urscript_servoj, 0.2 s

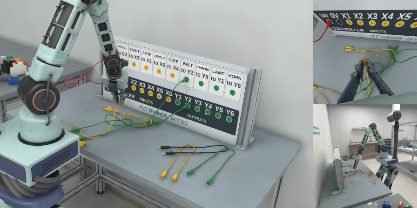R joints 23 22 25 130 41 3 -63, 523 45 118, 46 18 -87, 35 -94 -1, 11. Torso joints 346. Base. Camera -715 -863 796, 79 46 -41, 52 -85 6
servoj([0.4080, 0.3890, 0.4406, 2.2607, 0.7208, 0.0556, -1.1025])
rq_move(234)
set_torso([0.346])
set_base([0.000, 0.000, 0.0000])

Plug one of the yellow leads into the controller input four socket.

servoj([0.1436, 0.3775, 0.1540, 2.2042, 0.7584, 0.0672, -0.9515])
rq_move(255)
set_base([0.000, 0.000, -0.0004])
